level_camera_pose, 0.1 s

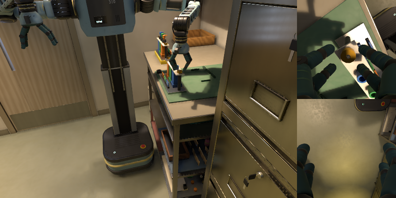R -515 193 857, 0 100 0, 97 0 22, 112, tips 19 -66 131, 19 66 131, -19 66 131, -19 -66 131. L 149 378 929, 0 100 -1, -92 0 40, 36, tips 18 26 131, 19 -26 131, -19 -26 131, -19 26 131. Base. Camera 1402, -3 52 85, 100 6 0
R371548464500600500597500522112t500500500i500500500m500500500r500500500 L537595482500600499408500540036t500500500i500500500m500500500r500500500 B500500500

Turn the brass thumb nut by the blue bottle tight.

L537594482500600497402500481037m500499499r500501500
